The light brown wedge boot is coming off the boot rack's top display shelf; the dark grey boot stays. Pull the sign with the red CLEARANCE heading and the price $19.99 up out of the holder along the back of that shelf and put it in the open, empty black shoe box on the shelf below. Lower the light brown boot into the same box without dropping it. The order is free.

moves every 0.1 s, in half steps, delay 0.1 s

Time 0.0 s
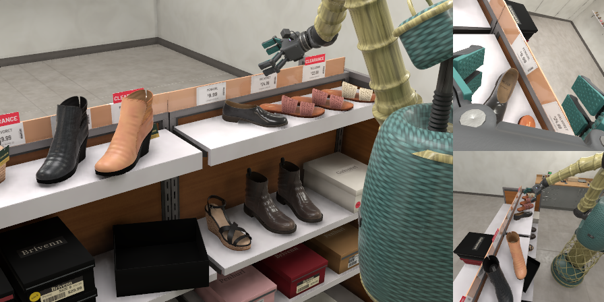C525 R536635719418548530514466593112e579548598

hold
R499500498
R492500499499498498500
R478500497498494497500
R462500497496490495500
R449500497495486494500
R437504494493484491500
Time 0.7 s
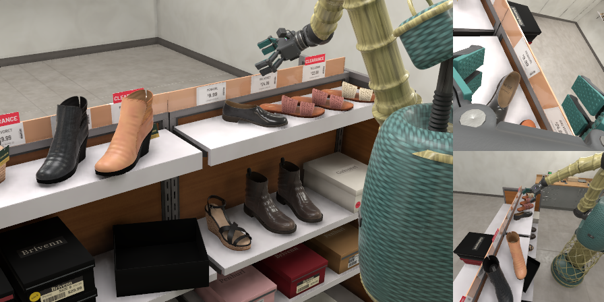C525 R530636719418551525508468594112e577549600

R424506491493480488500e479508522
R413506487492478486500e477510526
R405508483490476485500e471512528
R399512478489474483500e468516531
R394514472489474480500e468518533
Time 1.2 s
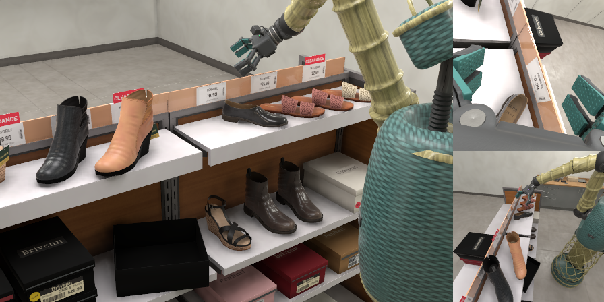C525 R510637717422562506488475596112e571551605

R391516469491474479500e466520535
R390516465491474476500e463522537
R389516463491476476500e461524538
R390516462494478477500e461526538
R395514461496478475500e464528539
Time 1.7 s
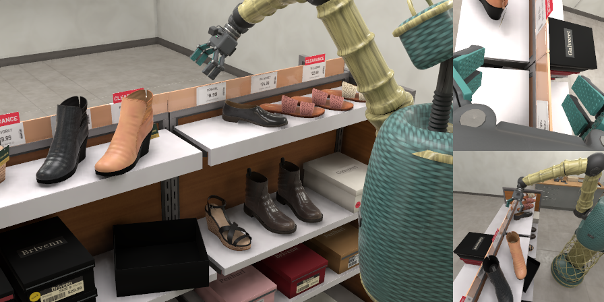C525 R480641708438577483461489591112e560558614

R402512460499482476500e464528539
R405510461500484477500e466528537
R410504464502486480500e467530536
R417502469503488482500e469532535
R424498471506492485500e471530534
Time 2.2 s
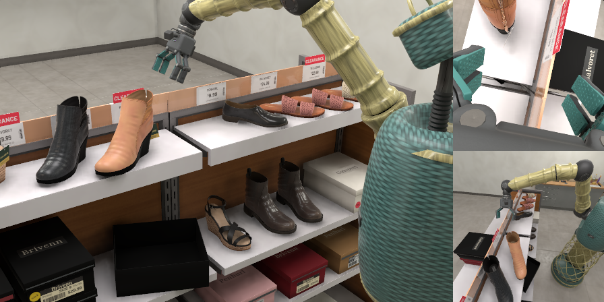C525 R453644698462589473445501583112e550566625

R430494476507494487500e476528531
R438490480508496488500e478528530
R445488485508498491500e480524526
R450488489508500494500e480524523
R457486491508500497500e485520520
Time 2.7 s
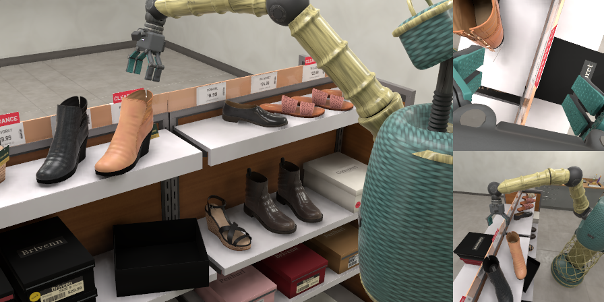C525 R434642693476595478441504580112e542574633

R465486492506502498500e488518517
R473486496506502498500e491514515
R480490498e492512512
R485492497503500500500e495508507
R492496499503502500500e498504504
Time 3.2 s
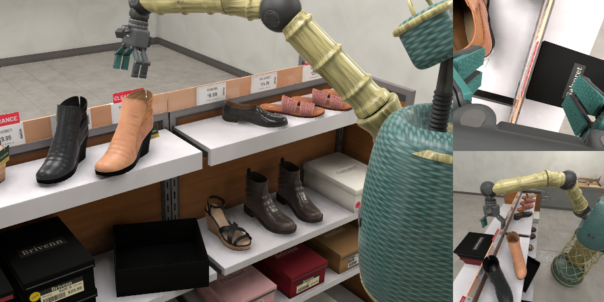C525 R425639691479596484441501581112e538579638

hold
hold
hold
hold
R502516503500500500460e493504491
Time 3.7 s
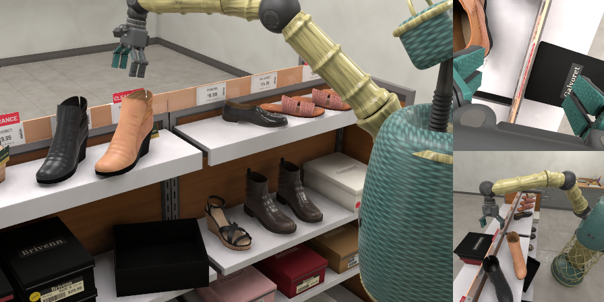C525 R424639691479597485442500582112e538580638

R503536508500500500460e485508481
R502548506500500500460e480514475
R501550502500500500460e479516473
R502546499500500500463
R502536499
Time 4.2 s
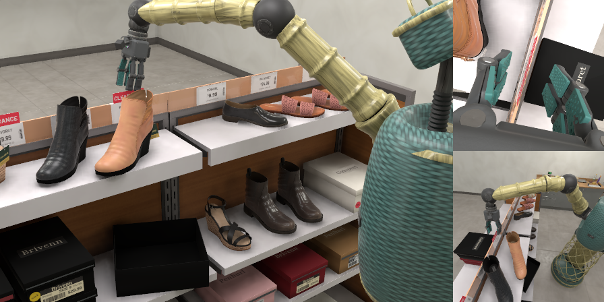C525 R424650693479597485442500582047e534583633

R503530500
R502522499
R499514498
hold
R502498499
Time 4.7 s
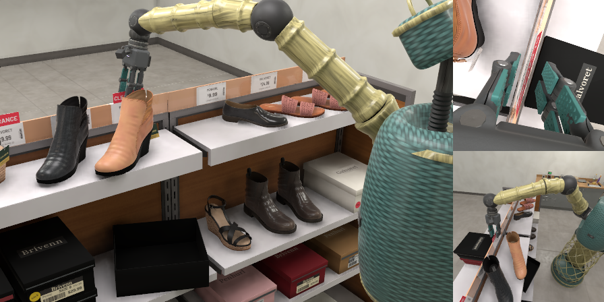C525 R424656693479597485442500582034e533584632

R502496499500500500466
R502498499
hold
hold
hold
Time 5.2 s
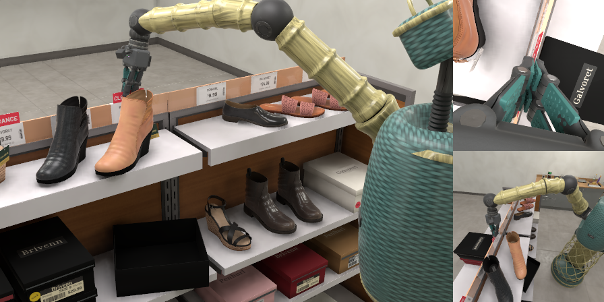C525 R424656693479597485442501582000e533584632

hold
R498498501
R498486501
R498472501
R500458500
R500448500e501496489
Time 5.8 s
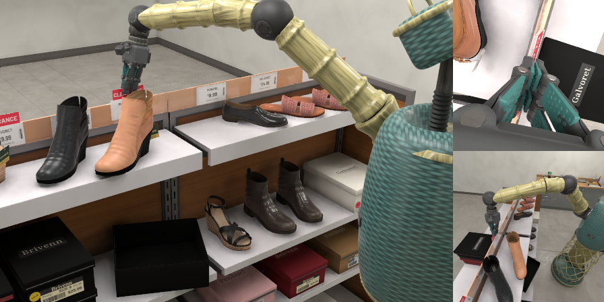C525 R424652693479597484443501582000e533584633

R500438500e495500484
R499430498503500500500e500498490
R497418500509500505500
R498408501514502512500
R502408499520502515500
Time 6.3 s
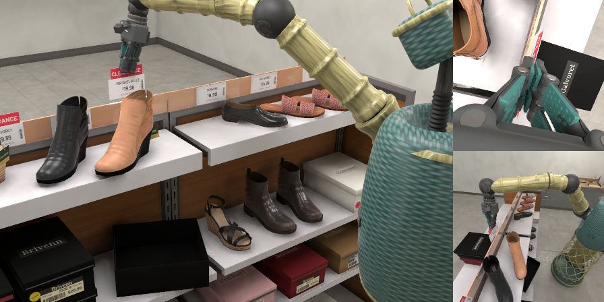C525 R424633693476596489443496582000e534582630

R500416497522504518500
R499432498521504517500
R498454501516502510500
R498476501509502505500
hold
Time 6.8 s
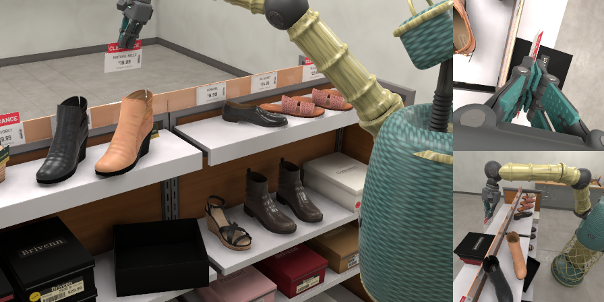C525 R424614693464593506447474581000e540573619

hold
hold
hold
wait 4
R511480481501500507500
R524464463503500513500
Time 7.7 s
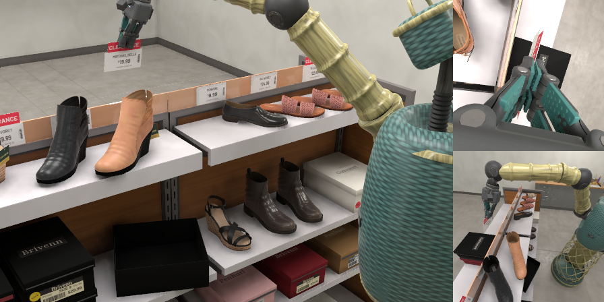C525 R424614693463593506447474581000e540573618

R548452444502498516500e568438438
R563454432499494518500
R575468430495490517500
R580490434490486510500
R583506434487484506500
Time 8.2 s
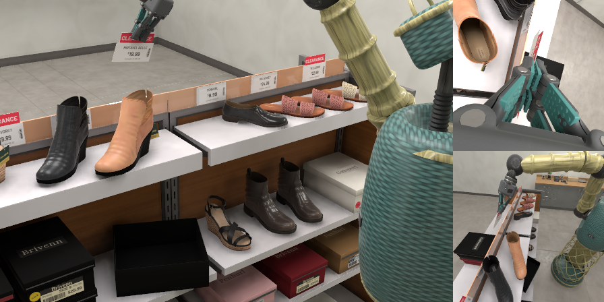C525 R439605677448586502448466578000e560558603

R584514436487482503500
R585522437487480503500e590460495
R581534438487480503500e584466502
R570552440490484500500e567474501
R555566441492486499500e552482497
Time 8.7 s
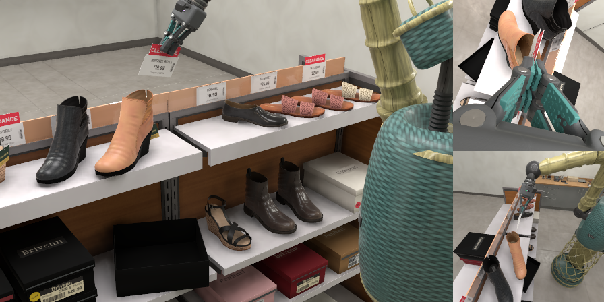C525 R462612659445582485437471572000e585546597

R542578441496488498500e535490495
R535584444499490498500
R527592448500492497500
R518594452502494496500
R511596453502496496500
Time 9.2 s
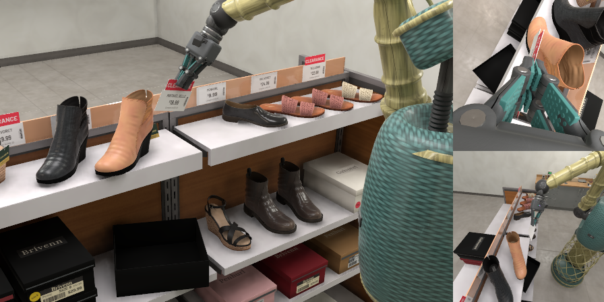C525 R472635644448582478430473566000e594543595

R505598455505498496500
R503598459506498495500
R500598459506498495500
R497600461505500496500
R494600464506500495500
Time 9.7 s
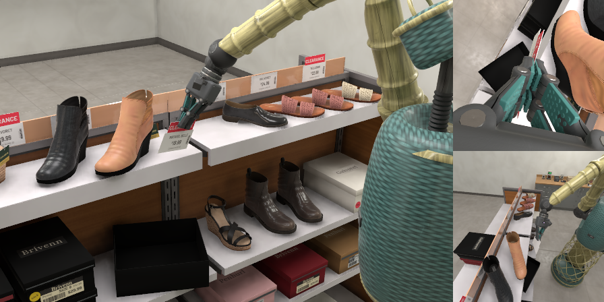C525 R472665631452585481428473564000e584546594

R493600465508500497500
R491602463509502495500
R491600466509504495500e442526510
R488602469509502495500e439530520
R487602474509504498500e435534524
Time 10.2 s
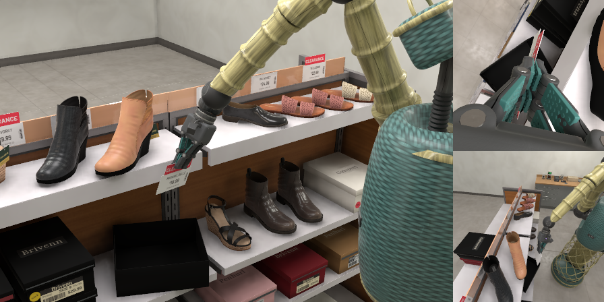C525 R469690623455588488427472563000e572552594

R487602477509504498500e432538531
R487604480510506497500e430540553
R485602484512506498500e430544592
R485584491510506500500e444542632
R487566500507506499500e455544640
